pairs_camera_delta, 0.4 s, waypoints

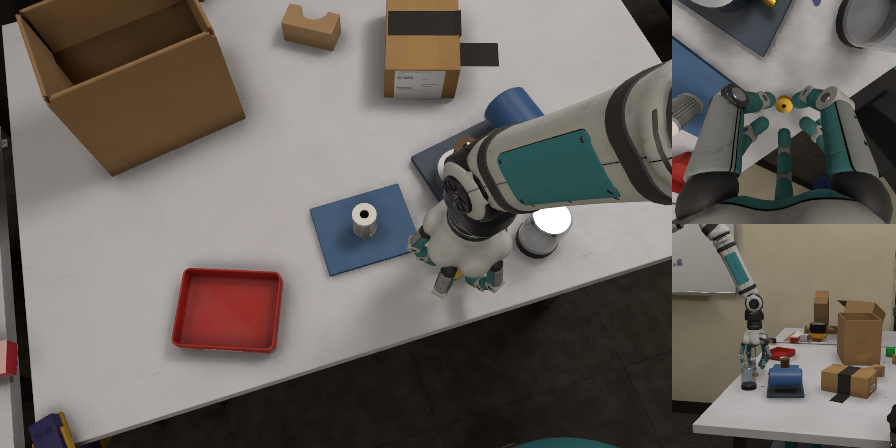R 161 51 774, 6 38 92, 11 91 -39, 42, tips 0 -30 146, 27 -9 146, 17 24 147, -16 23 147, -27 -9 146. Camera 791, -6 -39 -92

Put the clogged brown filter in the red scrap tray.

position x=+0 y=-67 z=-59 rotation rx=+0.4 ry=+1.2 rz=+2.9 grip=+11 thumb thumb_x=+0 thumb_y=-5 thumb_z=+0 index index_x=+6 index_y=-2 index_z=+0 middle middle_x=+4 middle_y=+4 middle_z=+0 ring ring_x=-4 ring_y=+5 ring_z=+0 little little_x=-6 little_y=-2 little_z=+0
